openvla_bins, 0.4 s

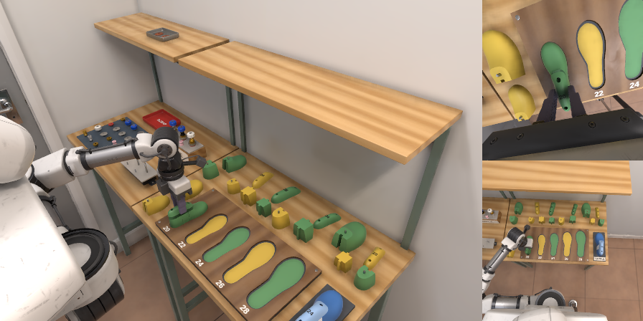R -179 134 1011, 6 80 59, 61 45 -66, 23. Base. Camera 765, -6 -80 -59

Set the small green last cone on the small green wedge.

128 129 130 128 127 127 30 128 128 128
